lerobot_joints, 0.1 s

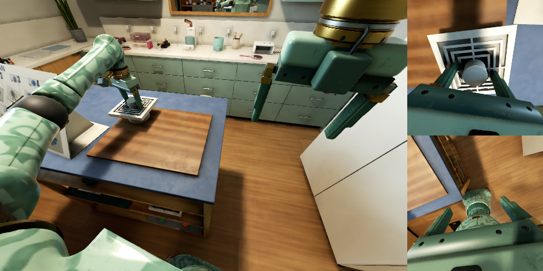R joints 138 22 -91 103 -94 115 -137, 411 -52 1107, 0 0 -100, 0 -100 0, 110. L joints 84 55 -50 60 117 -133 -142, 575 514 915, 0 -1 -100, 18 98 -1, 76. Torso joints 228. Base. Camera 190 29 1262, 64 24 -73, 35 -94 0
{"right_j1.pos": 138.3, "right_j2.pos": 22.2, "right_j3.pos": -91.4, "right_j4.pos": 103.0, "right_j5.pos": -93.8, "right_j6.pos": 115.5, "right_j7.pos": -136.7, "right_grip.pos": 100, "left_j1.pos": 84.1, "left_j2.pos": 54.7, "left_j3.pos": -50.0, "left_j4.pos": 60.4, "left_j5.pos": 117.3, "left_j6.pos": -132.9, "left_j7.pos": -142.2, "left_grip.pos": 69, "t1.pos": 228.3, "forward.pos": 0.0, "left.pos": 0.0, "turn_left.pos": 0.0}

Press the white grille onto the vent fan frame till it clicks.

{"right_j1.pos": 138.3, "right_j2.pos": 22.1, "right_j3.pos": -91.4, "right_j4.pos": 103.0, "right_j5.pos": -93.7, "right_j6.pos": 115.5, "right_j7.pos": -136.7, "right_grip.pos": 100, "left_j1.pos": 84.5, "left_j2.pos": 54.7, "left_j3.pos": -50.1, "left_j4.pos": 60.4, "left_j5.pos": 117.7, "left_j6.pos": -133.3, "left_j7.pos": -141.9, "left_grip.pos": 78, "t1.pos": 228.5, "forward.pos": 0.1, "left.pos": -0.1, "turn_left.pos": 0.0}
